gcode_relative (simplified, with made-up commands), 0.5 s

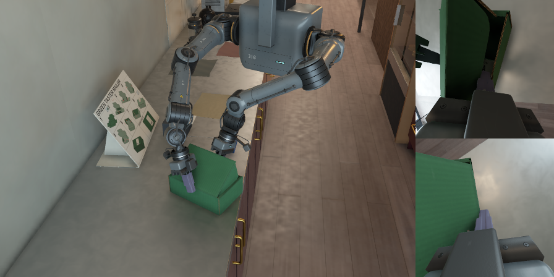R 682 -1 77, 15 37 -92, 99 -4 14, 0. L 534 12 81, 41 -17 -90, -91 4 -42, 0. Base. Camera 1597 727 1063, -68 -48 -55, -55 83 -4

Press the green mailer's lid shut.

T1 G91 G1 X-7.1 Y-22.1 Z47.1 A0.1 B1.9 C-3.2 S0.0
